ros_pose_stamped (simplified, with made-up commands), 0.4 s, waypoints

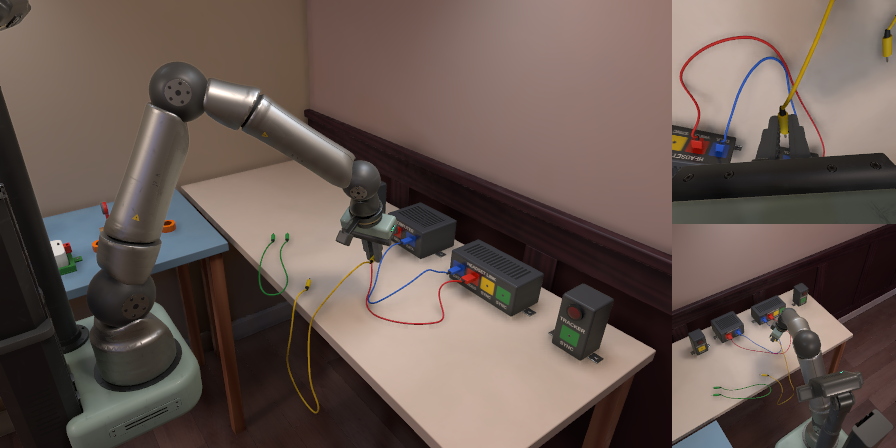R 552 -104 116, 31 15 -94, -44 90 0, 9. Camera -64 -844 698, 50 73 -46, 82 -57 -1
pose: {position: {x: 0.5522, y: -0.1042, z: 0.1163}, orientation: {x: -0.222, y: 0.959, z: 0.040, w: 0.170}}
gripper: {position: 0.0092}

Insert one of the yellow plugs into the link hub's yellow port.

pose: {position: {x: 0.6428, y: -0.2221, z: 0.1013}, orientation: {x: -0.085, y: 0.981, z: 0.014, w: 0.176}}
gripper: {position: 0.0000}
